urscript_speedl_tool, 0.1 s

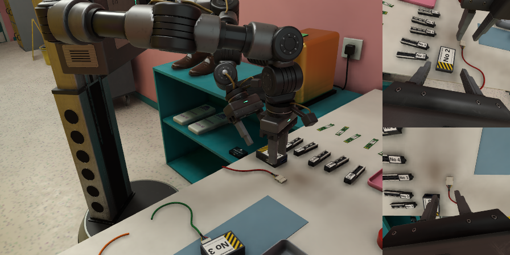R 186 475 706, 0 100 0, -65 0 -76, 40. L 161 483 821, 39 71 -59, -83 0 -56, 72. Camera 542, -4 47 88, 100 8 0

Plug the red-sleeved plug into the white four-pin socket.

speedl(in_tool([0.026, 0.018, 0.036, 0.00, -0.01, 0.56]), a=5) # right
rq_move(161) # right
speedl(in_tool([0.000, 0.000, 0.000, 0.00, 0.00, 0.00]), a=5) # left
rq_move(88) # left
